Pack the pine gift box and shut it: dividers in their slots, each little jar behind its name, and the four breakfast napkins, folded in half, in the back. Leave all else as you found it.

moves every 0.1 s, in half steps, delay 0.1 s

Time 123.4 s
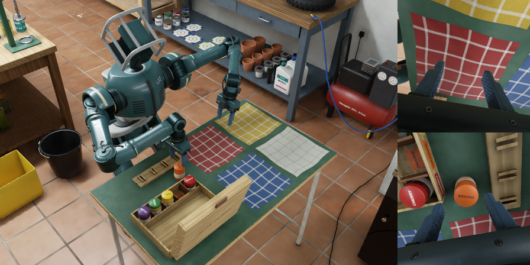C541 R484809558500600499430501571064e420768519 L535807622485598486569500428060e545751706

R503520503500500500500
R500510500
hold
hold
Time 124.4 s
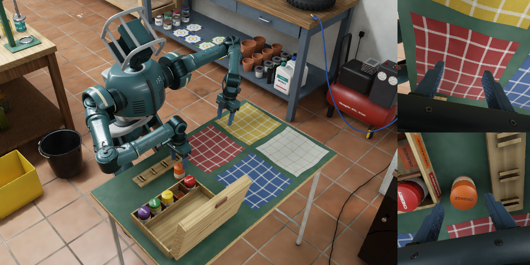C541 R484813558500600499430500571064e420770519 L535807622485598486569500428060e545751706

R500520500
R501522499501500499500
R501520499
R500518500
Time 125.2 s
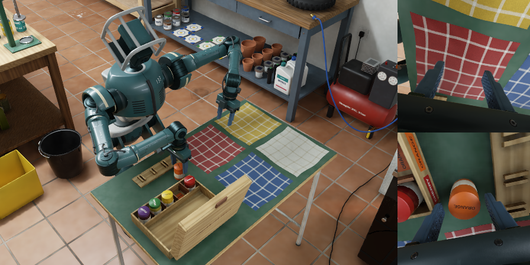C541 R484819558500600500430500571064e420773519 L535807622485598486569500428060e545751706

R500500500500500500460
R500500500500500500460
R500500500500500500460
R500500500500500500460
R500500500500500500460
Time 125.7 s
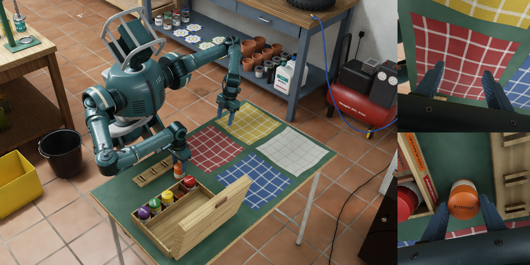C541 R484819558500600500430500571046e419773519 L535807622485598486569500428060e545751706

R500500500500500500490
R500500500500500500490
R500500500500500500490
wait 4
R500494500
R500486500
R501472499
R500458500
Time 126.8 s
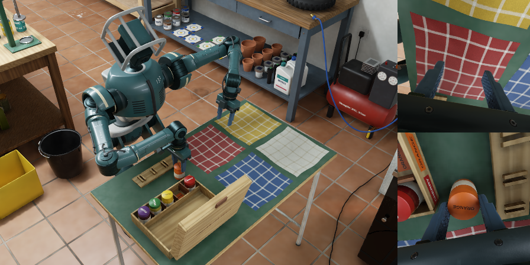C541 R484818558500600500430500571045e420773519 L535807622485598486569500428060e545751706

R500442500
R501430499
R501426496e504442501 Le500502500
R501430487e497436500
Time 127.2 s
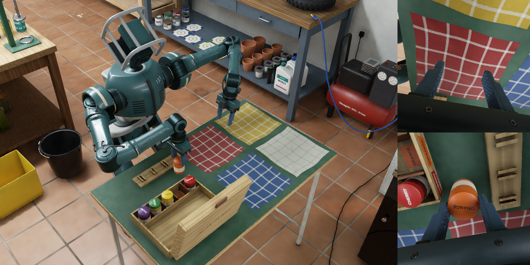C541 R484807558500600500430500571045e421767519 L535807622485598486569500428060e545751706

R500450465e484458496
R501474441e477472495
R502492425e469476492
R504498424e473484494
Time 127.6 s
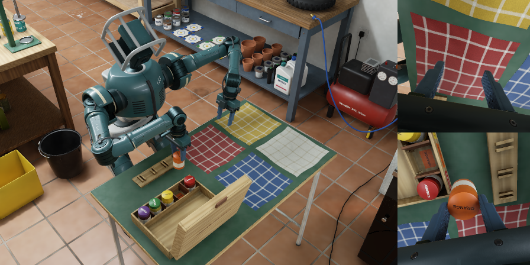C541 R484797551500600500429500571045e418758518 L535807622485598486569500428060e545751706

R502498425
R502500425
R501510429
R500522439
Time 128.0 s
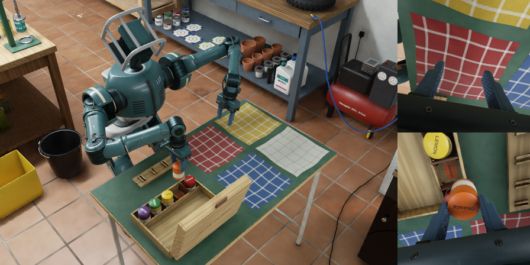C541 R485796536500600500429500571045e413756517 L535807622485598486569500428060e545751706

R500534462
R501540484
R500532500
R499518501
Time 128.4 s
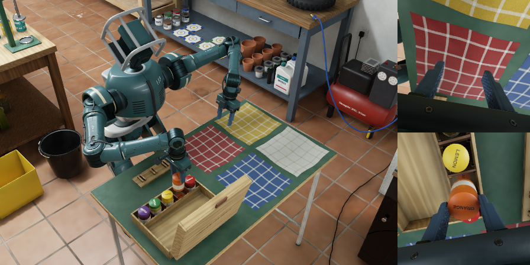C541 R485803527500600500430499571045e411760516 L535807622485598486569500428060e545751706

R500508500
R500502500
hold
hold
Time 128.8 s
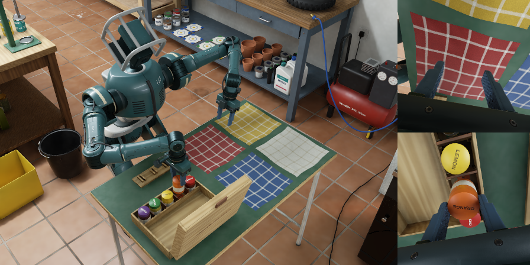C541 R485806527500600500429500571045e411761516 L535807622485598486569500428060e545751706

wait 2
R500500500
R499502501
R499508501
R497510500
R497512500
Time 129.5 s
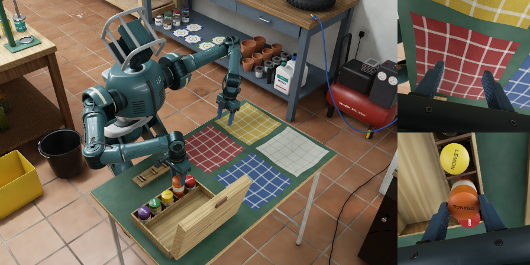C541 R485806527500600500429500571045e410761516 L535807622485598486569500428060e545751706

R500510500
R500510500
R500510500
R500512500
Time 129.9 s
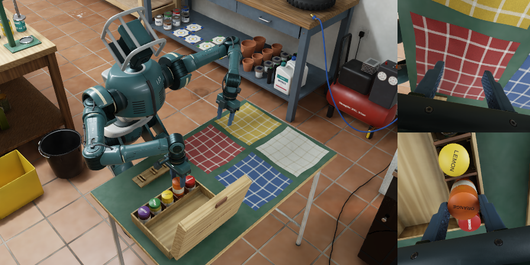C541 R485809527500600500430500571045e410762516 L535807622485598486569500428060e545751706

R500510500
R500510500
R499510501
R499510501
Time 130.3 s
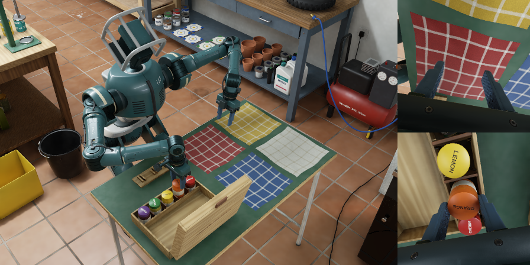C541 R485811527500600500430500571045e410763516 L535807622485598486569500428060e545751706

R500510500
R500512500
R500512500
R500510500
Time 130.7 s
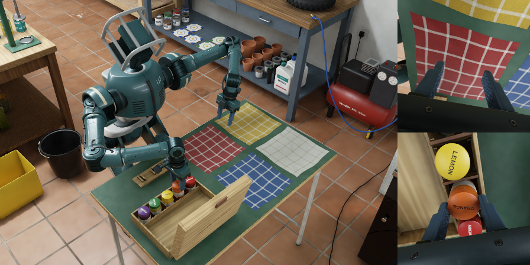C541 R485814527500600500430500571045e410765516 L535807622485598486569500428060e545751706

R500510500
R500510500
R500510500
R500510500
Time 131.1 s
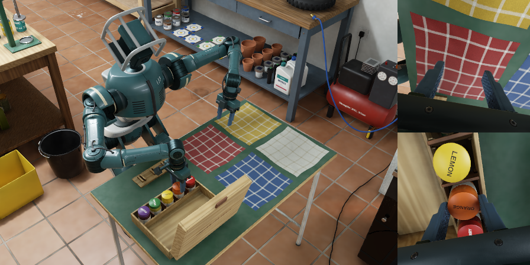C541 R485816527500600500430500571045e410766516 L535807622485598486569500428060e545751706

R500512500
R500512500
R500498500
hold
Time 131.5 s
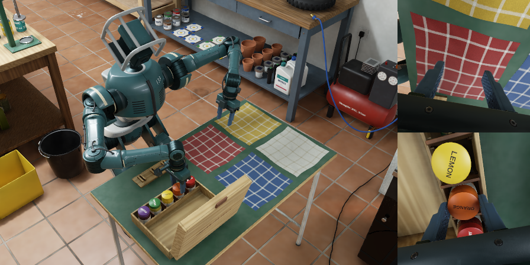C541 R485818527500600500430500571045e410766516 L535807622485598486569500428060e545751706

hold
hold
hold
hold
R500500500500500500517
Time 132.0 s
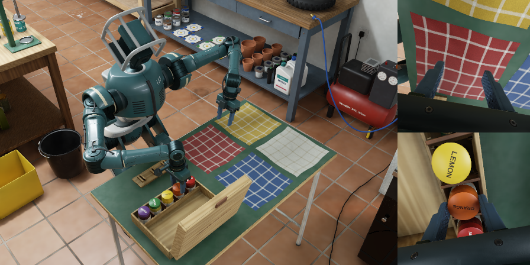C541 R485817527500600500430500571045e410766516 L535807622485598486569500428060e545751706

hold
hold
hold
hold
